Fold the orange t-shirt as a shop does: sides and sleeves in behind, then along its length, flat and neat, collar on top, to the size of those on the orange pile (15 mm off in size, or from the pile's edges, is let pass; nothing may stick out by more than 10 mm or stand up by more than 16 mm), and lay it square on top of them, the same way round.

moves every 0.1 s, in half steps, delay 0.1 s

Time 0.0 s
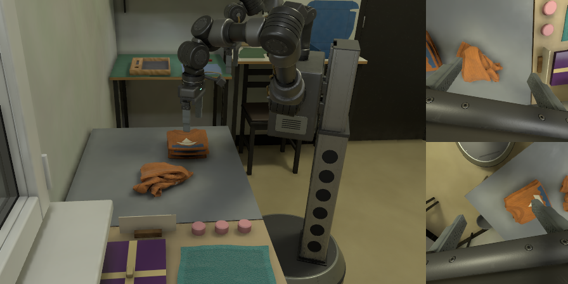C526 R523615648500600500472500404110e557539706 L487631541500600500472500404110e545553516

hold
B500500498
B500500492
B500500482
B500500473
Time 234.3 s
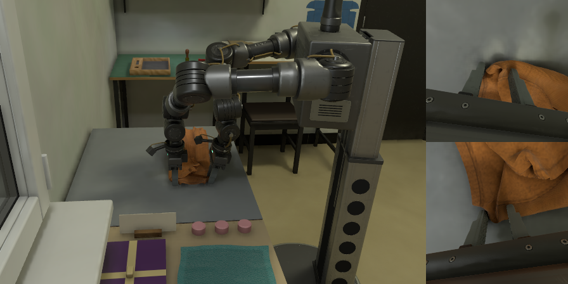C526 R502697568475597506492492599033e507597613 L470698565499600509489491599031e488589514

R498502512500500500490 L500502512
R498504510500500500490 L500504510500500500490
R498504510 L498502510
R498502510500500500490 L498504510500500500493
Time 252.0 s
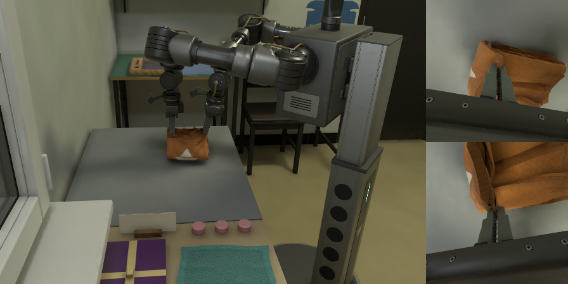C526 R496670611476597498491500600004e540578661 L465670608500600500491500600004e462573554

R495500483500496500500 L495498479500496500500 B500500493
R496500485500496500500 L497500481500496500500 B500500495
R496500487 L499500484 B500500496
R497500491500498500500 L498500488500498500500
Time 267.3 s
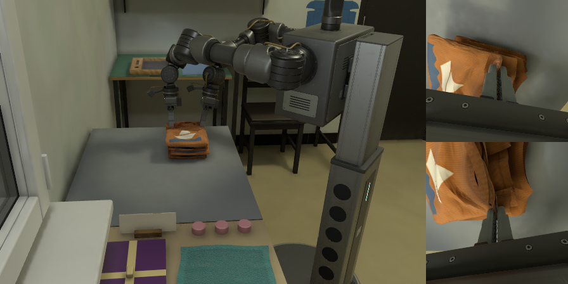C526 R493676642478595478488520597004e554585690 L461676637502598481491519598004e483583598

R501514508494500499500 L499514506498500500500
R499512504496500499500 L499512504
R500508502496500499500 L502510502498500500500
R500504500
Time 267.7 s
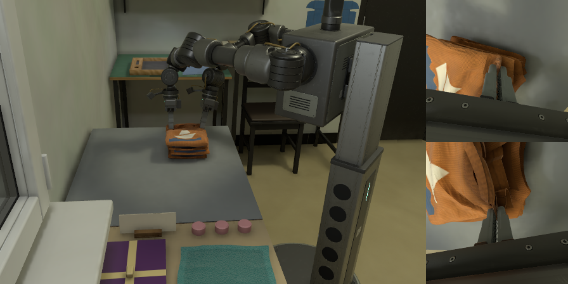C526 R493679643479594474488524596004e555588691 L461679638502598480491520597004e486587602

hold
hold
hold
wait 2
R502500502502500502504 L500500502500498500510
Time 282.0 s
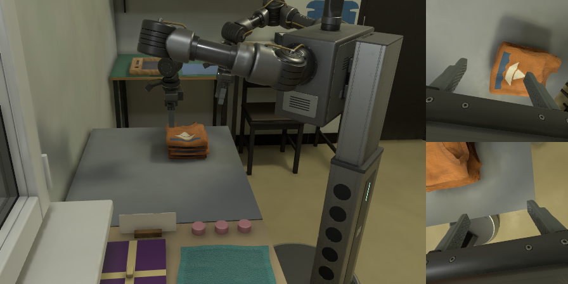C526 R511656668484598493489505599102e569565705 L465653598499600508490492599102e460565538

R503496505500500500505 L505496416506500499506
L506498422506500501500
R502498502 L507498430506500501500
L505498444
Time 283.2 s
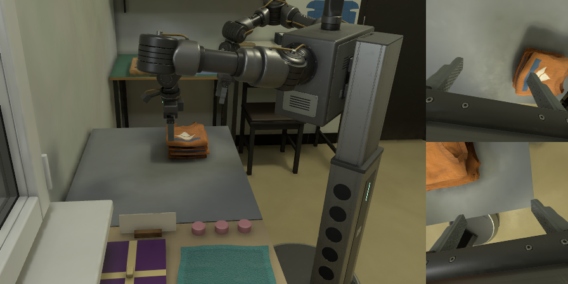C526 R512655669484598493489505599108e570565706 L466652574499599514490486599108e464567507

L497506546496500499500
L495510560496500499484
L493514568496500499500
L492518574496500499486e489496591
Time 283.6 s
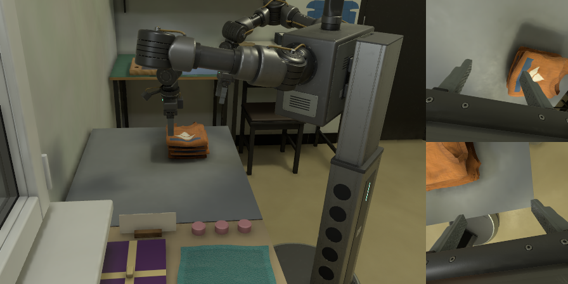C526 R512655669484598493489505599108e570565706 L465655586499599511490489599081e461567520

L492520576494500499500
L492522576494500499486
L494522576496500499500
L492524578496500501483
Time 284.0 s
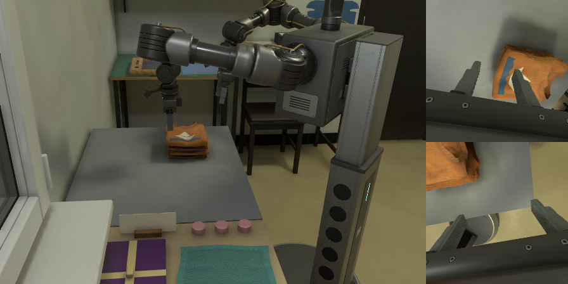C526 R512655669484598493489505599108e570565706 L463659602500600507490493599053e460568540

L492524576496500501500
L494526574496500501487
L493532572494500499500
L494540564494500499500
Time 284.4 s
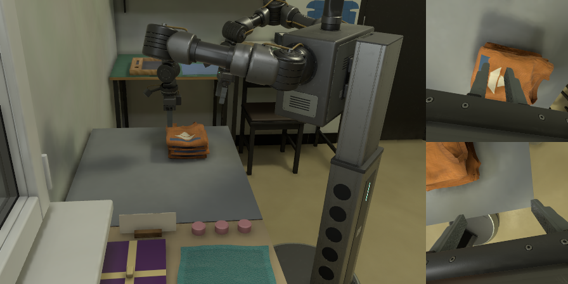C526 R512655669484598493489505599108e570565706 L462664615500600504490496599026e461570554

L495548546496500501500
L498554528496500501500
L498548510
L500536502
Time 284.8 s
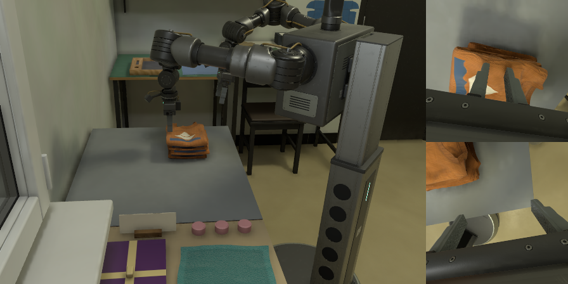C526 R512655669484598493489505599108e570565706 L461676624501600499490501599026e465579570

L500518500
hold
L500500500
hold
hold
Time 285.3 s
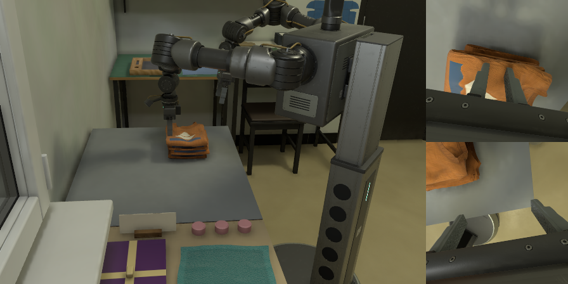C526 R512655669484598493489505599108e570565706 L461678624500600500490500600026e465581570

hold
L500502500
L502504500
L502506500
L500506500
L500506500
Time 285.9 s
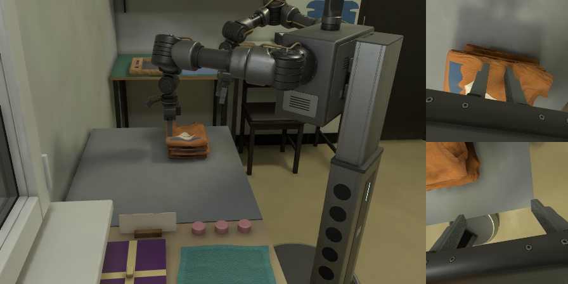C526 R512655669484598493489505599108e570565706 L461679624500600500490500600026e465582570

L500506500
L500506500
L500506498
L500506498
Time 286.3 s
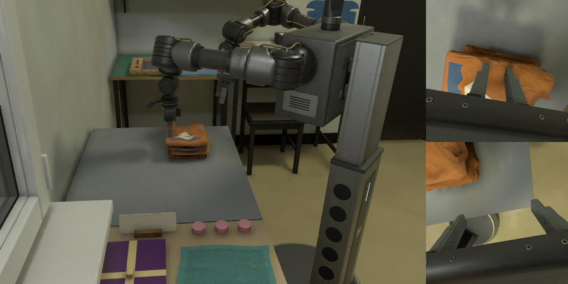C526 R512655669484598493489505599108e570565706 L461680624500600500490500600026e466583570

L500506500
hold
L500504500
L500506498
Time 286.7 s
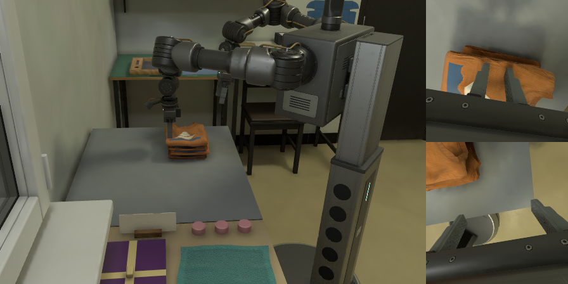C526 R512655669484598493489505599108e570565706 L461681624500600500490500600026e466583570

hold
L500506498
L500506500
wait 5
L500498498
L500488498
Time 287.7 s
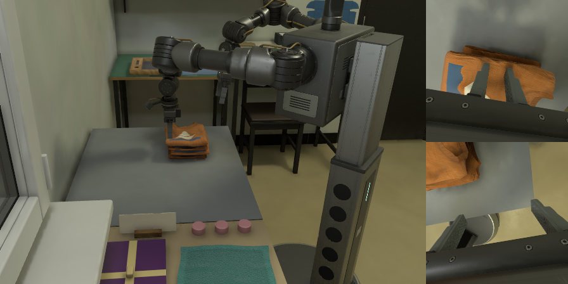C526 R512655669483598493489505599108e570565706 L461681624500600500490500600026e465583570

L500474500
L500460500500500500506
L502450498
L505448497500500500522
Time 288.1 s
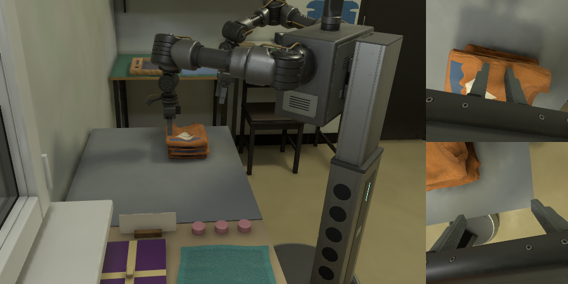C526 R512655669484598493489505599108e570565706 L461675624500600500490500600027e465578569

L507448491
L510452487500500500514
L513456484
L515464480500500500506
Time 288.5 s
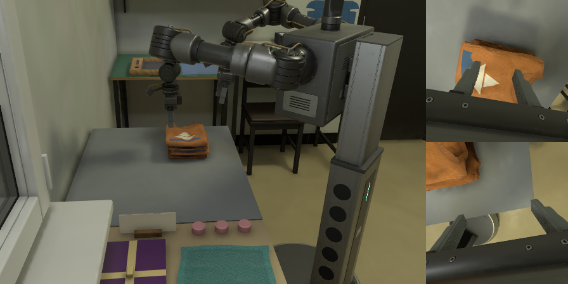C526 R512655669484598493489505599108e570565706 L462665623500600500490500600060e464573566

L515474482e499474484
L512482486e502472490
hold
hold
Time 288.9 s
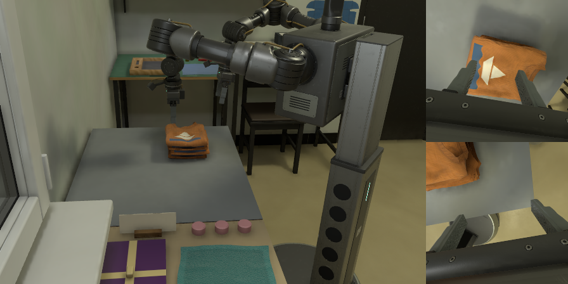C526 R512655669484598493489505599108e570565706 L465659619500600500490500600066e464568562

L500500500
hold
L502500498500500500495
L512500498
L525504498500500500485
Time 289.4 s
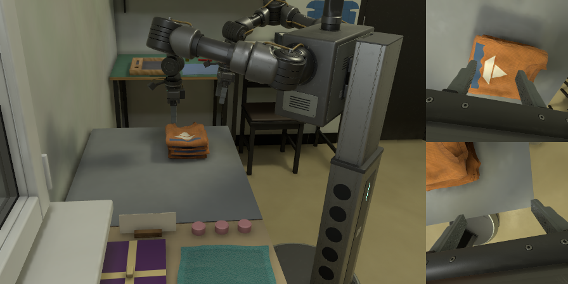C526 R512655669484598493489505599108e570565706 L466659619500600500490500600064e464567562

L537508496
L550510494500500500489
L560514493
L566518492500500500490
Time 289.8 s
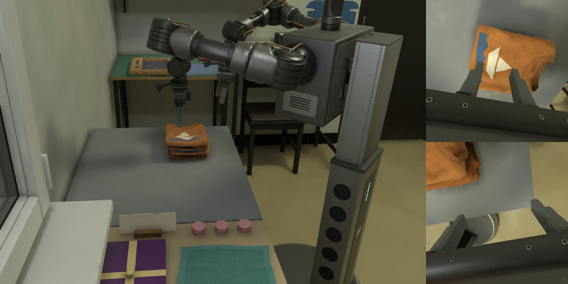C526 R512655669484598493489505599108e570565706 L474661618500600500490500600040e464569563

L568522493
L566524494498500498492
L563528496
L557534497500500500500
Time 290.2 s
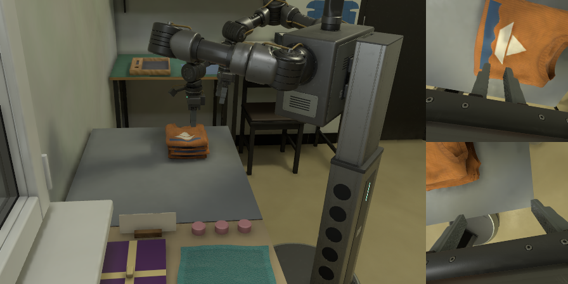C526 R512655669484598493489505599108e570565706 L488666616500600500490500599022e465573567

L541544498
L520550499
L508544499e502528511
L502532500
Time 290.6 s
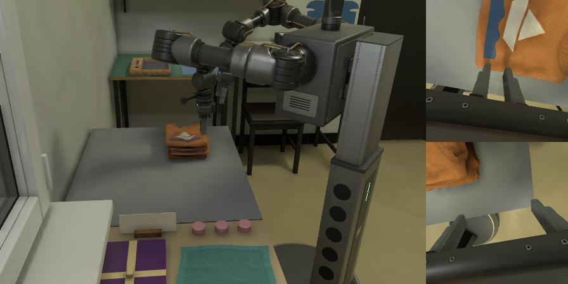C526 R512655669484598493489505599108e570565706 L495674616500600500490500599022e466579570

L500516500
hold
L500500500
hold
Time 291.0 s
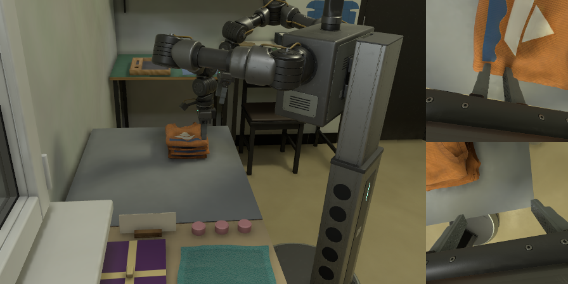C526 R512655669484598493489505599108e570565706 L496678616500600500490500599022e466581571

hold
L500502500
L500504500
L500506500
L500508500
L500508500
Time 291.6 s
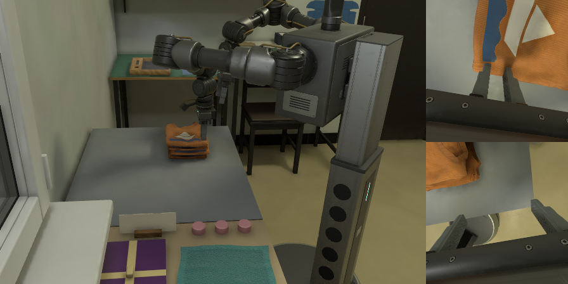C526 R512655669484598493489505599108e570565706 L495679616500600500490500599022e466582571

L500506500
L500506498
L500506498
hold
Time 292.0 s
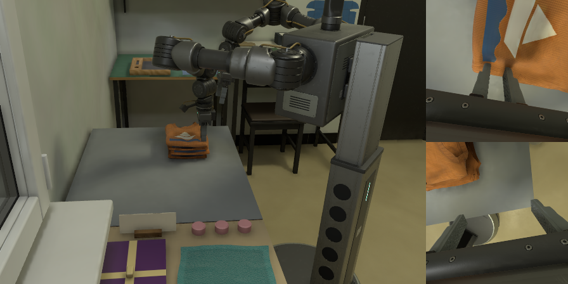C526 R512655669484598493489505599108e570565706 L495680616500600500490500599022e466583571

L500504500
hold
L500504500
L500504500
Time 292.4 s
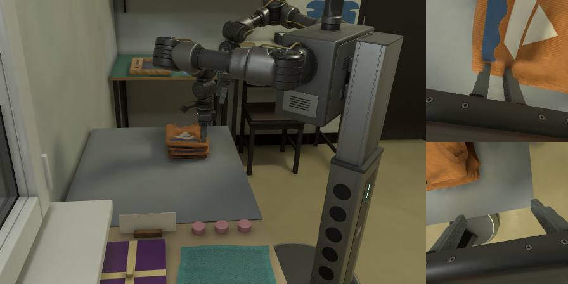C526 R512655669484598493489505599108e570565706 L495681616500600500490500599022e466583571

L500506500
hold
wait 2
L500494500
L500482500
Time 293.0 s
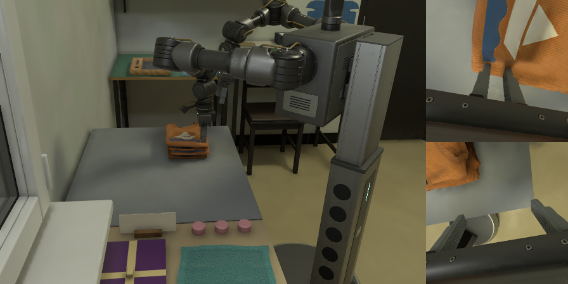C526 R512655669483598493489505599108e570565706 L495681616500600500490500599022e466583571

L500466500
L499456504500500500497
L494458523
L489466543500500500496
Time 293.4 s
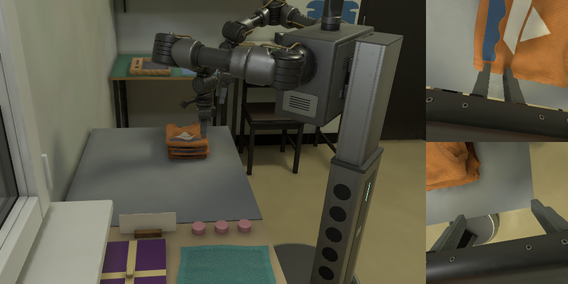C526 R512655669484598493489505599108e570565706 L495675616500600500490500599022e466579571

L487478557
L486488563500500500497
L484494562
L484496562500500500496
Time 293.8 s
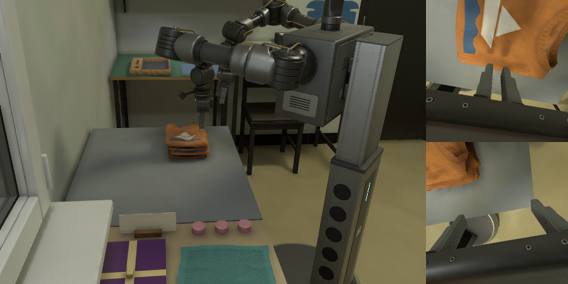C526 R512655669484598493489505599108e570565706 L493670627500600500490500599015e469576577

L486500561
L486504563
L484508562
L485514558
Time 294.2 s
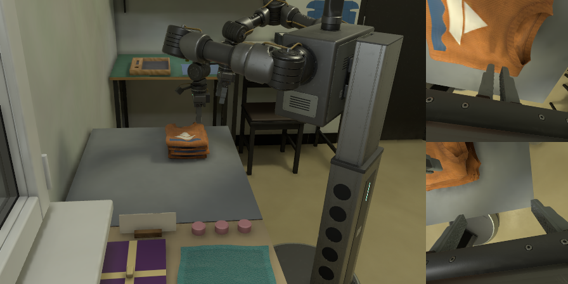C526 R512655669484598493489505599108e570565706 L489670642500600499490501599011e476577589

L490528539
L495540519502500500503
L497538506e505518509
L500530500502500500497e503512505
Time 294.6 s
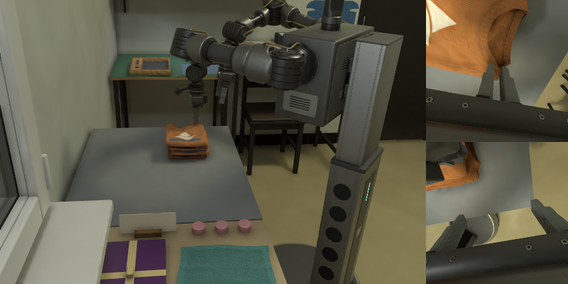C526 R512655669484598493489505599108e570565706 L487676649501600500490501599014e479582594

L500514500e500508500
L500506500
hold
hold
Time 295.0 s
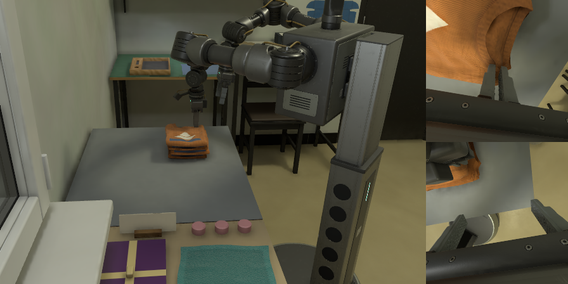C526 R512655669484598493489505599108e570564706 L487679649501600500490500599008e479583594

hold
hold
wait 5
L500502500
L500506500
